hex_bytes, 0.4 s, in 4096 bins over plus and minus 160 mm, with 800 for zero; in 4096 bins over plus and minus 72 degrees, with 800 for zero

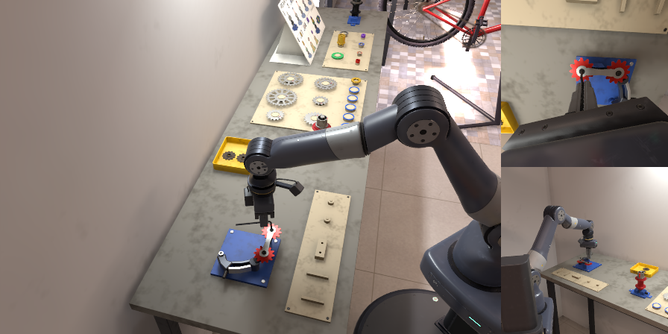R -2 828 697, 0 100 0, 5 0 -100, 3. Base. Camera 929, -3 67 74, 100 4 0

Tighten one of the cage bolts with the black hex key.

8047C880B7F47FB985FF1800800800
